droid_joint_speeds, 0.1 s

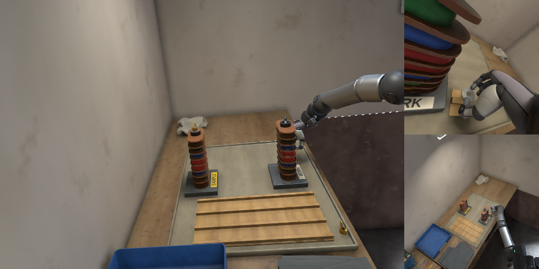R joints 129 64 -68 50 76 -42 -52, 223 -766 63, 19 8 -98, 40 -92 0, 13, tips 15 20 91, 14 56 93, 5 36 57, -8 34 51. Torso joints 736. Base. Camera 972 131 622, -38 -84 -38, -89 45 -11

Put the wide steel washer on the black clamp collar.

[0.15, -0.31, -0.62, -0.02, 0.10, -0.54, 0.24, 1.00, 0.000, 0.000, 0.000, 0.000, 0.000, 0.000, 0.000, 0.000, 0.000, 0.000, 0.000, 0.000, -0.001, 0.000, 0.000, 0.00]
